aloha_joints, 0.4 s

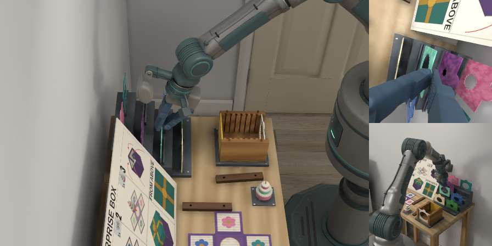R joints -21 39 85 -9 38 114, 693 234 958, 33 2 -94, 94 7 33, 1. Torso joints 158. Camera 576 1346 2122, 3 -69 -72, -100 -7 2
[-0.374, 0.689, 1.478, -0.160, 0.657, 1.981, 0.01, 0.158]

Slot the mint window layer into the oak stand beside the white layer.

[-0.384, 0.498, 1.671, -0.165, 0.661, 1.998, 0.00, 0.158]
